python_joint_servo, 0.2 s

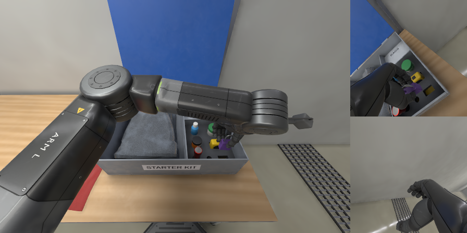R joints 86 93 -44 118 58 -94 55, 399 -529 332, 24 -20 -95, 73 -61 31, 78, tips 15 0 124, 21 93 126, 4 93 125, -13 93 122, -27 92 108. L joints 109 -13 -89 91 73 -93 99, 369 -191 171, -12 2 -99, -99 9 12, 15, tips 16 -30 124, 22 -61 125, 4 -60 125, -13 -54 122, -27 -56 109. Torso joints 234. Base. Head 0 38. Camera 125 -4 526, 72 0 -69, 0 -100 0
right.servo_j([1.506, 1.615, -0.775, 2.066, 1.018, -1.649, 0.952])
right.gripper.move(0.078)
right.move_thumb(0.015, 0.000, 0.124)
right.move_index(0.021, 0.093, 0.126)
right.move_middle(0.004, 0.093, 0.125)
right.move_ring(-0.013, 0.093, 0.122)
right.move_little(-0.027, 0.092, 0.108)
left.servo_j([1.905, -0.221, -1.549, 1.595, 1.282, -1.620, 1.722])
left.gripper.move(0.015)
left.move_thumb(0.016, -0.030, 0.124)
left.move_index(0.022, -0.061, 0.125)
left.move_middle(0.004, -0.060, 0.125)
left.move_ring(-0.013, -0.054, 0.122)
left.move_little(-0.027, -0.056, 0.109)
torso.move(0.234)
base.move(0.000, 0.000, 0.000)
head.move(0.001, 0.665)

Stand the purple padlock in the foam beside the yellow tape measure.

right.servo_j([1.507, 1.614, -0.775, 2.067, 1.018, -1.650, 0.953])
right.move_ring(-0.013, 0.094, 0.122)
right.move_little(-0.027, 0.095, 0.107)
left.servo_j([1.846, -0.285, -1.591, 1.510, 1.266, -1.614, 1.773])
left.gripper.move(0.001)
left.move_thumb(0.017, -0.047, 0.118)
left.move_index(0.021, -0.049, 0.121)
left.move_middle(0.004, -0.053, 0.122)
left.move_little(-0.028, -0.057, 0.109)
head.move(0.003, 0.664)
